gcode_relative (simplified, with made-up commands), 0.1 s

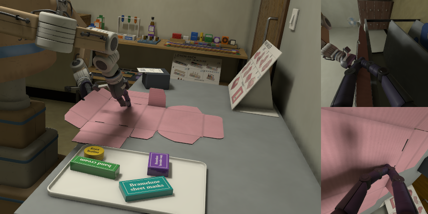R 434 44 788, 22 48 -85, -14 88 46, 0, tips 0 25 137, 0 33 156. L 265 107 768, 47 -87 -15, -8 13 -99, 0, tips 0 -25 137, 0 -32 156. Base. Camera 708 -1078 1212, -12 93 -33, 98 17 10

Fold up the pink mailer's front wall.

T1 M100 (thumb) 0.0 -2.9 3.0
T1 M100 (index) 0.0 -1.0 0.0
T2 G91 G1 X5.7 Y2.3 Z10.4 A4.1 B1.9 C-4.0 S0.0
T2 M100 (thumb) 0.0 2.0 2.2
T2 M100 (index) 0.0 2.4 -0.1
